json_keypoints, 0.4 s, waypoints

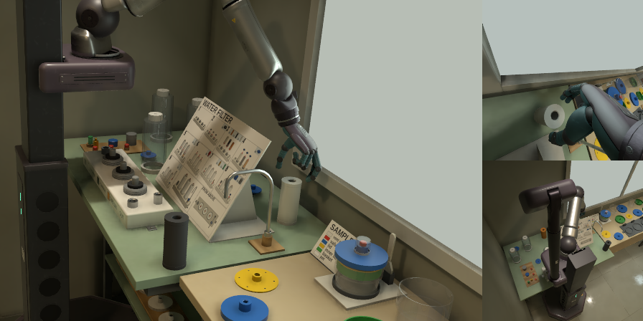R 498 -389 154, -15 14 -98, 69 -70 -21, 72, tips 15 3 124, 23 90 125, 7 91 125, -10 40 66, -21 39 60. Base. Camera -364 -1664 744, 45 82 -35, 89 -45 8
{"arm": {"points": [516.2, -405.8, 271.8, 466.6, -356.5, 164.0, 530.0, -420.7, 144.9], "thumb": [14.6, 3.1, 124.4], "index": [23.2, 90.1, 125.4], "middle": [6.6, 90.6, 125.3], "ring": [-9.9, 40.3, 66.4], "little": [-21.4, 39.3, 59.6]}, "base": [0.0, 0.0, 0.000]}

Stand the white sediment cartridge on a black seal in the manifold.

{"arm": {"points": [516.3, -404.8, 231.7, 469.3, -358.1, 123.1, 527.5, -417.0, 105.5], "thumb": [14.6, 9.2, 124.4], "index": [24.2, 84.1, 125.4], "middle": [6.6, 84.7, 125.3], "ring": [-9.9, 40.4, 66.4], "little": [-21.2, 39.4, 59.6]}, "base": [0.0, -0.1, 0.000]}
